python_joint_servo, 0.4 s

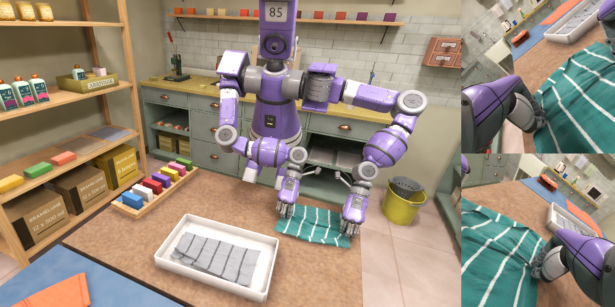R joints 70 -9 -92 86 10 -96 95, 379 187 816, 1 0 -100, 100 -5 1, 2, tips 15 35 125, 22 51 126, 4 53 126, -13 47 122. L joints 108 88 -132 114 12 -24 78, 383 385 816, 3 0 -100, -100 5 -3, 0, tips 15 -31 124, 21 -42 122, 4 -47 125, -13 -47 122. Torso joints 460. Base. Camera 1142 256 1449, -82 -33 -46, -40 92 4
right.servo_j([1.221, -0.165, -1.612, 1.495, 0.182, -1.680, 1.666])
right.gripper.move(0.002)
right.move_thumb(0.015, 0.035, 0.125)
right.move_index(0.022, 0.051, 0.126)
right.move_middle(0.004, 0.053, 0.126)
right.move_ring(-0.013, 0.047, 0.122)
left.servo_j([1.891, 1.538, -2.303, 1.993, 0.215, -0.423, 1.360])
left.gripper.move(0.000)
left.move_thumb(0.015, -0.031, 0.124)
left.move_index(0.021, -0.042, 0.122)
left.move_middle(0.004, -0.047, 0.125)
left.move_ring(-0.013, -0.047, 0.122)
torso.move(0.460)
base.move(0.000, 0.000, 0.000)

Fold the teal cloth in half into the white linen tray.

right.servo_j([1.223, -0.164, -1.609, 1.501, 0.183, -1.686, 1.665])
right.gripper.move(0.000)
right.move_thumb(0.016, 0.046, 0.122)
right.move_index(0.021, 0.047, 0.125)
right.move_middle(0.004, 0.050, 0.124)
left.servo_j([1.897, 1.548, -2.298, 2.002, 0.240, -0.428, 1.332])
left.gripper.move(0.001)
left.move_thumb(0.015, -0.037, 0.123)
left.move_index(0.021, -0.044, 0.123)
left.move_middle(0.004, -0.045, 0.125)
left.move_ring(-0.013, -0.048, 0.122)
